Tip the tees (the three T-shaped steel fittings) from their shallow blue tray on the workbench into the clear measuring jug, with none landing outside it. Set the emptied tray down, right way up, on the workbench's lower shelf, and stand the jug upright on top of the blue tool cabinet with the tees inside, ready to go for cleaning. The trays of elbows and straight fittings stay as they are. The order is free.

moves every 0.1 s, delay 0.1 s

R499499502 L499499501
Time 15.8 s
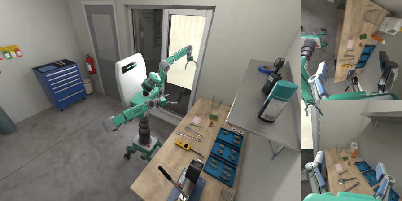C535 R548669491591507541542494409116e426683430 L618656627524590464595470488116e538642609

B503496499
B509486495
B517473491
B524461488
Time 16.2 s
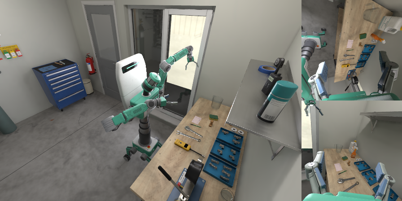C535 R548669489591508540541493409116e425683427 L620657624524590463594470487116e538642605

R495500488 B528454485
B529452484
B528456485
B524464488
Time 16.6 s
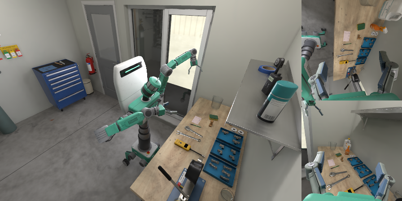C535 R543670458593507536537494407116e418685407 L620655590523590463594470483116e538642580

B516476492
B508490496
hold
hold
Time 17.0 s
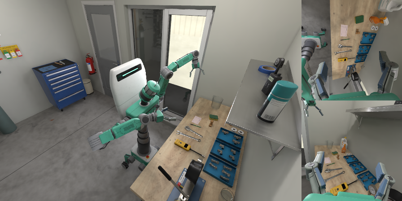C535 R540670445594506535535494407116e415682396 L620655576522590463593469481116e540642566

L503501507
hold
hold
hold
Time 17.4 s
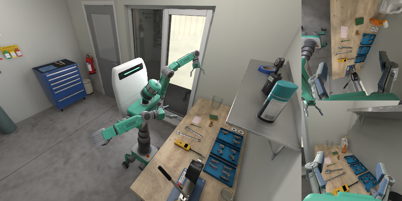C535 R543669450594507534535494406116e416682397 L623657581521590462593470481116e541642567

hold
hold
hold
L505508496499501500460 B500500500
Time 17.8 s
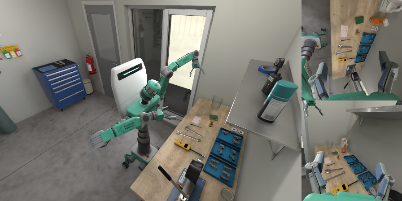C535 R541669447594507534535494406116e415683396 L621656578522590463593470481116e540642566

L509517488499501500460
L513525479498502501460
R499499500 L515530473498503501500
L517534472498503501460
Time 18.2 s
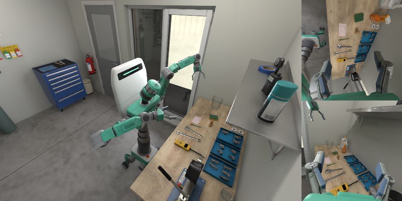C535 R541669448594507534535494406116e415683396 L625664571520589460593470479089e541643562

L517535471497503501460e511509481
L517536471497503501460
L518536471497503500460
L518535471497503500460
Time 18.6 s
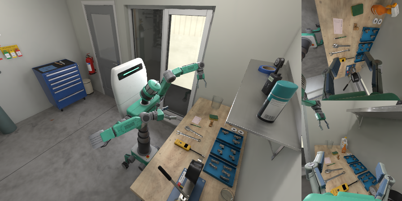C535 R541669448594507534535494406116e415683396 L633680558517588456593471476051e545646555

L517535471497503501484
L517535471497503501500e518513485
L518535471497502500500
L518535471497502500500
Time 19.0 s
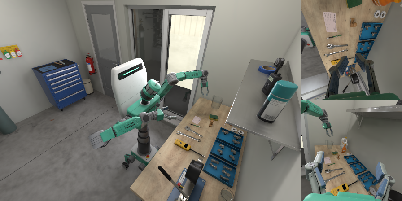C535 R541669448594507534535494406116e415683396 L641696544513587452592471473022e551651549

L518535471497503501500
L518535471497503501500
L518536471497503500500e522519488
L518535471497503500500e523521487
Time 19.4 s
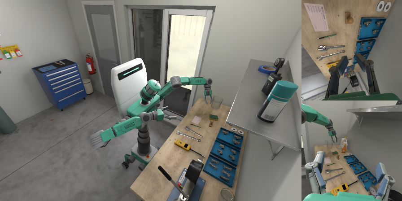C535 R541669448594507534535494406116e415683396 L650712531510585448591471470022e560656545

L518535471497503500500
L518535471497503500500
L518535471497503500500
L518535471497503500500
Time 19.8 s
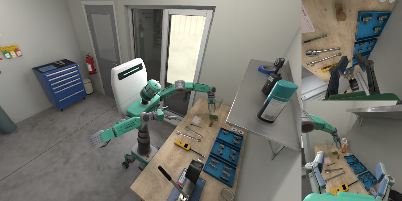C535 R541669448594507534535494406116e415683396 L658729517506583444590471467022e570665541

L518535471497502501500e526530492
L518535471497502501500e526533492
L518535471497503500500e526534495
L518534471497503500500e526536497
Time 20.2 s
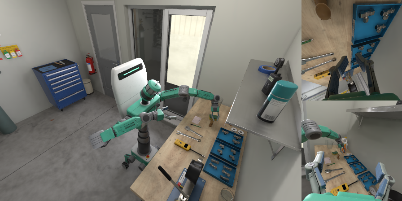C535 R541669448594507534535494406116e414683396 L666745504502581441589471464022e581677538

L517532473497502500500
L514527477497502500500
L511521482
L506510491
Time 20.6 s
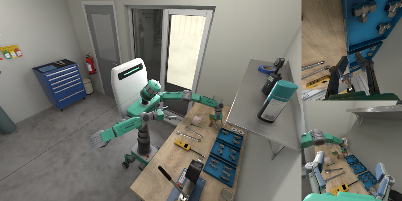C535 R541669448594507534535494406116e414683396 L673759492499579438588471461022e591692537

L501501498499500499500
hold
L499498502
hold
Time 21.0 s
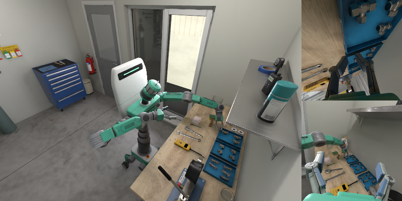C535 R541669448594507534535494406116e414683396 L674760491500578438587470462022e593695537

hold
L499498502
L499497503
hold
hold
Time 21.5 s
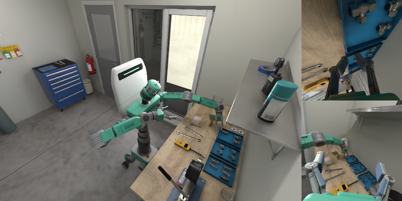C535 R541669448594507534535494406116e414683396 L674760491500578438587470462022e592695537

hold
L500508500
L501518499
L502526498
L503527498
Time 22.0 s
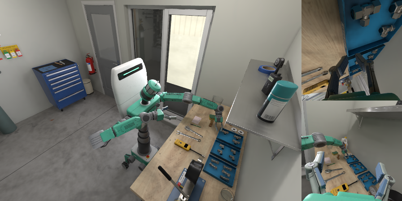C535 R541669448594507534535494406116e414683396 L674765490500578438587470462022e594697537

L501526499e508522498
L500521500e506520497
L500515501
L499509501
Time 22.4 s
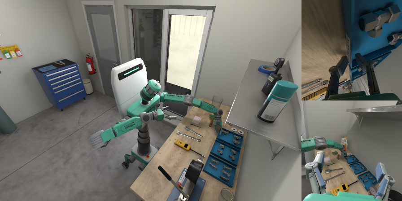C535 R541669448594507534535494406116e414683396 L675777489499578438587470461022e596704537

L499504501
hold
hold
L500501501500501501478
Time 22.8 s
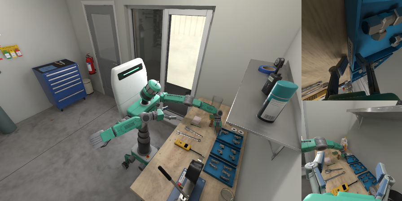C535 R541669448594507534535494406116e414683396 L675778489500578438587470462022e596706537

hold
L499501501500500500500
hold
hold
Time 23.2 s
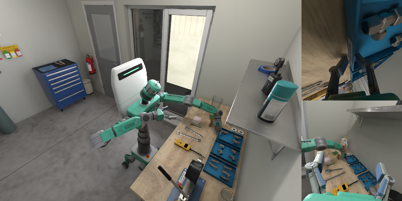C535 R541669448594507534535494406116e414683396 L675778489499578438587470461014e597706537

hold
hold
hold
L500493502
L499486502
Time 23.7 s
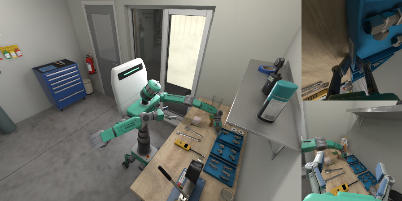C535 R541669448594507534535494406116e414683396 L675779489498579438587471461004e597707537

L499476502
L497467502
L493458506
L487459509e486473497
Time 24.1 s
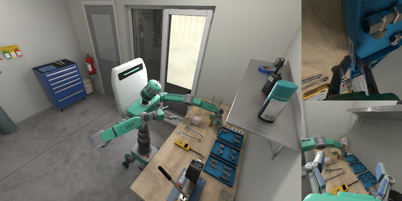C535 R542669448594507534535494406116e414683396 L675771490498579438588472461008e595701537

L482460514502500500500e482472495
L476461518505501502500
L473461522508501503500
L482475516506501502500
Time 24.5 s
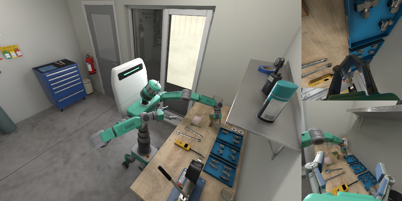C535 R541669448594507534535494406116e414683396 L667753495498580440587472460000e586687536

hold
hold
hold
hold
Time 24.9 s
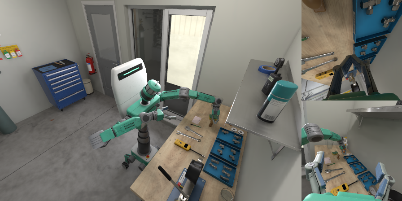C535 R541669447594507534535494406116e414683396 L663747499497583445587476458000e582682535

hold
L505505500499500500522
L511512498498499499500
L516519496497499499500
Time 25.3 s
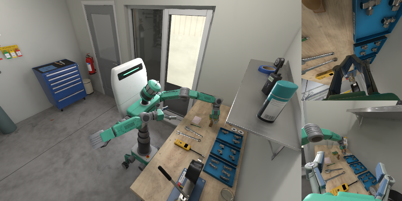C535 R541669448594507534535494406116e414683396 L664748498496583444587476458000e583683536

L518521495496499499500
L519524496496498499500
L519524496496498498500
L515524496497498498500
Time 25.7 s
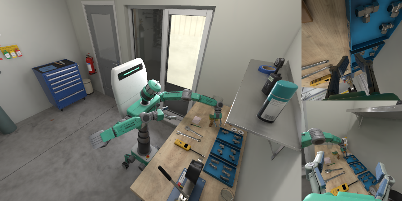C535 R541669448594507534535494406116e414683396 L671758496498580440588473461022e591691538

L511524497498499499500
L506524499e510524500
L503524500
L500521500499500499500
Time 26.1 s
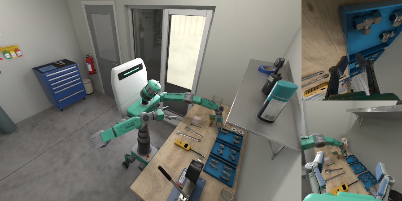C535 R541669448594507534535494406116e414683396 L677769494500579438588471463022e596700540

L500516501
L499512501
L499509501
L499504501
